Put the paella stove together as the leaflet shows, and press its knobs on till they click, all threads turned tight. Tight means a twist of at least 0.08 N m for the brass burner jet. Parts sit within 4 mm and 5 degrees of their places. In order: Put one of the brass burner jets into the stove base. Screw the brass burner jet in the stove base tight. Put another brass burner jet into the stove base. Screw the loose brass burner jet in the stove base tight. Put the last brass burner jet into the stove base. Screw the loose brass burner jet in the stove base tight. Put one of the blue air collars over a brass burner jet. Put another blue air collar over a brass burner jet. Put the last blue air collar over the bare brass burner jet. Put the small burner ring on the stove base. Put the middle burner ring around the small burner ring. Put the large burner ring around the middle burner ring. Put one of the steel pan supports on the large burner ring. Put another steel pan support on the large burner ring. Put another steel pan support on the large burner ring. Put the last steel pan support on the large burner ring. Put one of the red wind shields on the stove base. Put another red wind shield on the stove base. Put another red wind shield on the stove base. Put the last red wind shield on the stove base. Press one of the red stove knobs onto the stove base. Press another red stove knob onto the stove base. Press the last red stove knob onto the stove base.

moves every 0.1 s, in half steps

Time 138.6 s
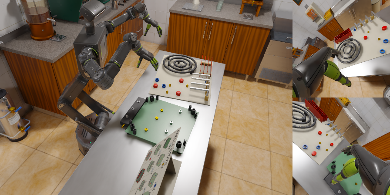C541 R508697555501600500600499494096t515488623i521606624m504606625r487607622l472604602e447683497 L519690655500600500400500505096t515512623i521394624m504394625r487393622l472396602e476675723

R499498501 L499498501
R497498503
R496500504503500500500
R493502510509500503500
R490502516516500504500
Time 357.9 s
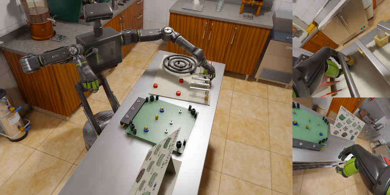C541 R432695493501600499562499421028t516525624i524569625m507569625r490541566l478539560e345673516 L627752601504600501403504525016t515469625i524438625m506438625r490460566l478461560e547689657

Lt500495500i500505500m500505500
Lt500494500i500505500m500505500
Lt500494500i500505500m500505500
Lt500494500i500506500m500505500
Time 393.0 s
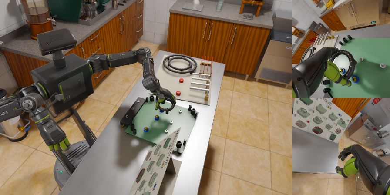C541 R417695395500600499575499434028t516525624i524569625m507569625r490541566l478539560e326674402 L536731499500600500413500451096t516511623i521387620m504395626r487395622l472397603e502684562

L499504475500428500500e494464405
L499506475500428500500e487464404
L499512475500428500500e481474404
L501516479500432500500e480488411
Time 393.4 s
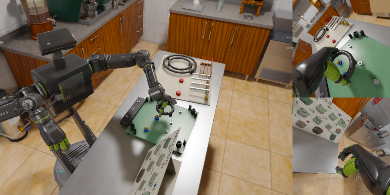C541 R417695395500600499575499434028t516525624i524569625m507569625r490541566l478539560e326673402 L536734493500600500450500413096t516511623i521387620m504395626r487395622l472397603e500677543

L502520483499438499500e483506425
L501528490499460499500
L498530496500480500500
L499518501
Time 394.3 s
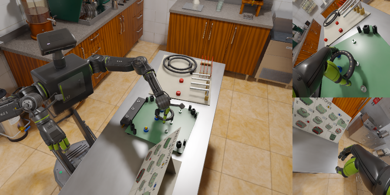C541 R417695395501600499575499434028t516525624i524569625m507569625r490541566l478539560e326673403 L537741490500600500481500402096t516511623i521387620m504395626r487395622l472397603e498680531

L499498504498500496500
L497498506496502493500
L496500504
L497502503497500497500
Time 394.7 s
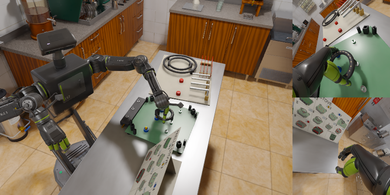C541 R417695395501600499575499434028t516525624i524569625m507569625r490541566l478539560e326673403 L536742490504600498480498402096t516511623i521387620m504395626r487395622l472397603e498680534

L497506503
L500506503
L500508503
L499508501
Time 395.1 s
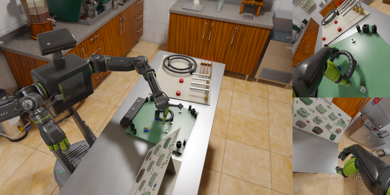C541 R417695395501600499575499434028t516525624i524569625m507569625r490541566l478539560e326673402 L537744490504600497480498402096t515511623i521387620m504395626r487395622l472397603e499681534

L497508503
L497508503
L499508504
L499508501
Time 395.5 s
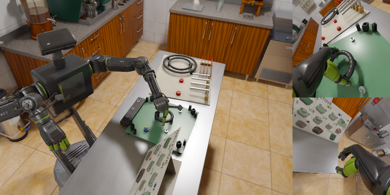C541 R417695395501600499575499434028t516525624i524569625m507569625r490541566l478539560e326673402 L537747490504600497480498402096t515511623i521387620m504395626r487395622l472397603e499682534

L499508501
L499508501
L499496501
hold
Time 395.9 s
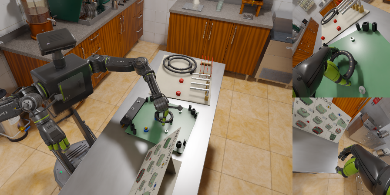C541 R417695395501600499575499434028t516525624i524569625m507569625r490541566l478539560e326673402 L536747490504600497480498402096t515511623i521387620m504395626r487395622l472397603e499683533

hold
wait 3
Lt497488502i499509503m500510501r502505501
Lt499494502i500504502m500505501r501502501
Lt500501500i500499500m500499500r500499500
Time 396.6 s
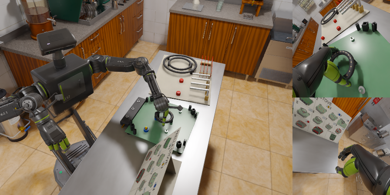C541 R417695395501600499575499434028t516525624i524569625m507569625r490541566l478539560e326673402 L537747490504600497480498402096t515514622i521387620m504395626r488395622l472397603e499683534

Lt500501500i500497498m500497499r500497499l500498499
Lt500501499i500495496m500495497r500495498l500496497
Lt500509496i500489491m500491494r500492495l500490493
Lt498513493i500493495m500489493r500491495
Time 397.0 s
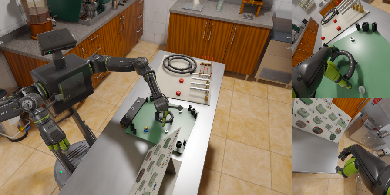C541 R417695395501600499575499434028t516525624i524569625m507569625r490541566l478539560e326673402 L536747490504600497480498402096t515520620i521379614m504387621r487388619l472391599e499683534

Lt500507495i500499499m500494496
Lt500500499i500506505
Lt501497501i500506505m500501501r500499499
hold
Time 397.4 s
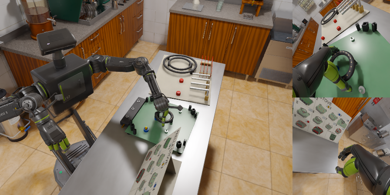C541 R417695395501600499575499434028t516525624i524569625m507569625r490541566l478539560e326673402 L536747490504600497480498402096t515523617i521383617m504383619r487383616l471387596e499683534

L499498504
Lt500499500
hold
L500498503
hold
L500490503
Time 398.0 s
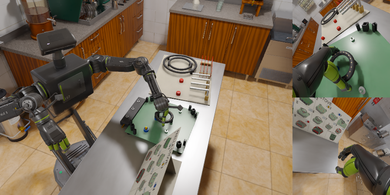C541 R417695395501600499575499434028t516525624i524569625m507569625r490541566l478539560e326673402 L537747490504600497480498402096t515522617i521384618m504383620r487383616l471387596e499683534

L499474501
L499456501
L500442503e491464495
L500442503e487458493
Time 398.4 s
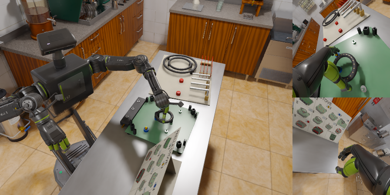C541 R417695395500600499575499434028t516525624i524569625m507569625r490541566l478539560e326673402 L537739490504600497480498402096t515522617i521384618m504384620r487383616l471387596e498678534

L499452501
L497470503
L500486503
hold
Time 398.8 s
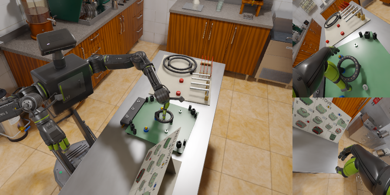C541 R417695395501600499575499434028t516525624i524569625m507569625r490541566l478539560e326674403 L537732490504600497480498402096t515522617i521384618m504384620r487383616l471387596e497674534

hold
hold
B499502500
B497508501
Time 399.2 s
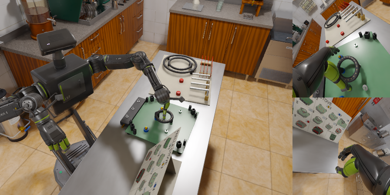C541 R417695395501600499575499434028t516525624i524569625m507569625r490541566l478539560e326674403 L537732490504600497480498402096t515522617i521384618m504384620r487383616l471387596e497674534

L499498504500500500500 B495517502
B492527503
B489536505
B486543506
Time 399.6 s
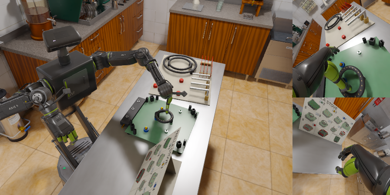C541 R424695408501600499576499435028t516525624i524569625m507569625r490541566l478539560e332673412 L543732505504600498481498402096t515522617i521384618m504384620r487383616l471387596e501674546

B483550506
B482555506
B481559507
B479563508
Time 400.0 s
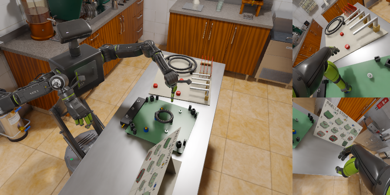C541 R436695432501600499577499436028t516525624i524569625m507569625r490541566l478539560e343673434 L552732531504600498483498401096t515522617i521384618m504384620r487383616l471387596e510674570

B478565508
B478566508
B479566508
B480563508
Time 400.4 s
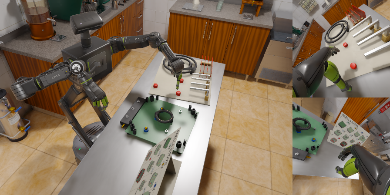C541 R449695462501600499578499438028t516525624i524569625m507569625r490541566l478539560e357674461 L564732564504600497486498401096t515522617i521384618m504384620r487383616l471387596e520674601

B480560508
B481556507
B484550506
B486544506
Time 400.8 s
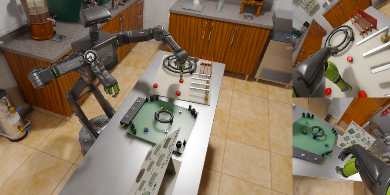C541 R460695486500600499580499440028t516525624i524569625m507569625r490541566l478539560e368674484 L572732590504600497488498401096t515522617i521384618m504384620r487383616l471387596e528674627

B488536505
B491528503
B494519502
B497509501
